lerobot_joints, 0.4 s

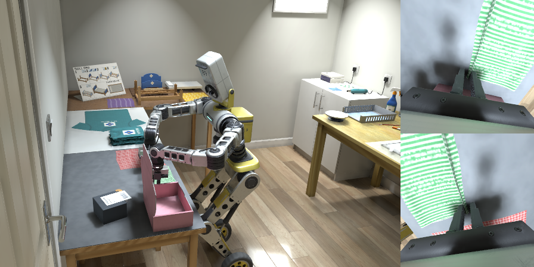R joints 85 3 -92 75 -98 85 -17, 469 50 16, 7 0 -100, 100 -1 7, 15. L joints 83 54 -89 97 -97 84 -47, 475 272 17, 6 0 -100, -100 0 -6, 15. Torso joints 296. Base. Camera 765 1812 955, -29 -88 -38, -95 30 4
{"right_j1.pos": 85.2, "right_j2.pos": 2.9, "right_j3.pos": -92.1, "right_j4.pos": 74.6, "right_j5.pos": -97.7, "right_j6.pos": 85.1, "right_j7.pos": -17.2, "right_grip.pos": 14, "left_j1.pos": 83.1, "left_j2.pos": 54.5, "left_j3.pos": -88.9, "left_j4.pos": 97.4, "left_j5.pos": -97.3, "left_j6.pos": 83.6, "left_j7.pos": -46.8, "left_grip.pos": 14, "t1.pos": 295.8, "forward.pos": 0.0, "left.pos": 0.0, "turn_left.pos": 0.0}

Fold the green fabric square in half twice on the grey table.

{"right_j1.pos": 88.7, "right_j2.pos": 3.3, "right_j3.pos": -90.8, "right_j4.pos": 77.8, "right_j5.pos": -95.8, "right_j6.pos": 88.5, "right_j7.pos": -20.9, "right_grip.pos": 14, "left_j1.pos": 86.7, "left_j2.pos": 54.3, "left_j3.pos": -86.6, "left_j4.pos": 98.2, "left_j5.pos": -94.6, "left_j6.pos": 88.5, "left_j7.pos": -45.3, "left_grip.pos": 14, "t1.pos": 295.8, "forward.pos": 0.0, "left.pos": 0.0, "turn_left.pos": 0.0}
